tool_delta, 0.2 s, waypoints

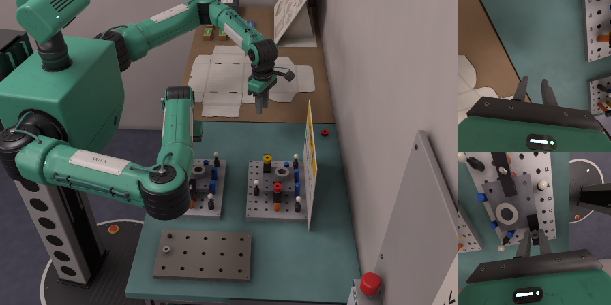R -161 936 1057, 0 100 0, -100 0 7, 18. L 83 911 1262, 0 100 0, -56 0 -83, 29. Camera 1886, -2 66 75, 100 3 0

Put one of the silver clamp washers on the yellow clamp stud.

R500499506500500500482 L500500500500500500500
